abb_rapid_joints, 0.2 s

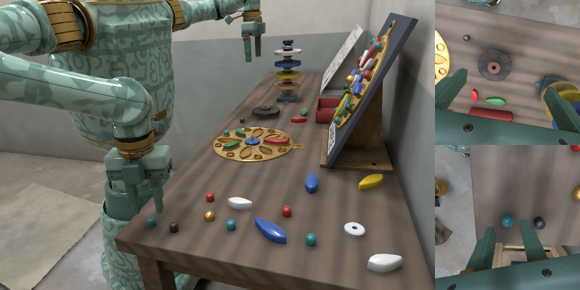R joints 109 79 -127 124 -127 79 -85, 361 -373 48, -1 0 -100, 94 34 -1, 35. L joints 113 85 -93 132 137 -118 88, 352 359 221, 1 0 -100, 0 100 0, 110. Torso joints 284. Base. Camera 709 -757 388, -40 82 -41, 91 40 -8
T_ROB_R: MoveAbsJ [108.9,79.2,-126.6,123.8,-126.9,78.9,-85.0], vmax, fine, tool0;
T_ROB_R: g_MoveTo 34.9;
T_ROB_L: MoveAbsJ [112.7,84.9,-93.3,132.1,136.7,-118.3,87.5], vmax, fine, tool0;
T_ROB_L: g_MoveTo 110.0;
Set_torso [283.6];
Set_base [0.0,0.0,0.0];

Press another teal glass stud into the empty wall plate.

T_ROB_R: MoveAbsJ [105.8,78.8,-125.0,122.8,-127.4,77.5,-84.4], vmax, fine, tool0;
